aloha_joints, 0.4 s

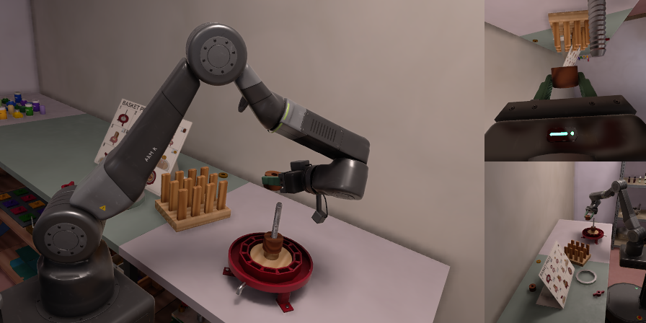R joints 42 43 69 59 105 59, 500 -197 267, 24 90 -37, -97 26 0, 49. Torso joints 452. Base. Camera -245 -596 643, 77 52 -38, 60 -80 11
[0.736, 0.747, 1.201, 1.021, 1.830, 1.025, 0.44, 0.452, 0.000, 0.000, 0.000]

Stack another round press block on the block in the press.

[0.859, 0.750, 1.173, 0.966, 1.940, 0.983, 0.35, 0.452, 0.000, 0.000, 0.000]
